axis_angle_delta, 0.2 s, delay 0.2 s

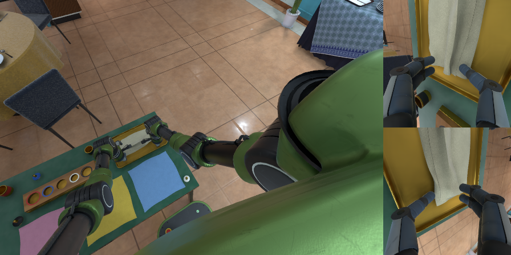R 635 -84 43, 56 11 -82, 82 -1 57, 46, tips 0 -32 145, 12 31 146, -12 31 147. L 652 109 43, 56 -13 -82, -82 1 -57, 47, tips 0 32 146, 12 -31 147, -12 -31 146. Base. Head -32 60. Camera 92 -35 1007, 42 -27 -87, -53 -85 0

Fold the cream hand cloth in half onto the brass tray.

right position: 3.2 -0.2 0.0; rotation: 0.02 -1.00 0.00 4.5; thumb: 0.0 0.0 0.0; index: 0.0 0.0 0.0; middle: 0.0 0.0 0.0
left position: 2.3 0.1 0.1; rotation: -0.03 -1.00 -0.01 4.9; gripper: 4.7; thumb: 0.0 0.1 0.0; index: 0.0 0.0 0.0; middle: 0.0 0.0 0.0
base: 0.0 0.0 0.0
head: 0.1 0.0
